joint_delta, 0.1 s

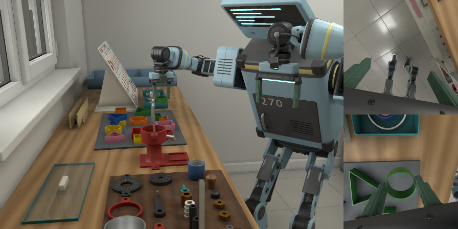R joints -45 55 96 125 93 -108 122, 202 -574 933, 1 0 -100, -84 54 0, 55. L joints 145 30 -85 109 115 -98 82, 421 99 1051, 0 0 -100, 0 -100 0, 110. Torso joints 348. Base. Camera 1476 542 1328, -74 -61 -28, -63 77 -2

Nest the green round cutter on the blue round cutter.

R501464510428472489441495 B500500500
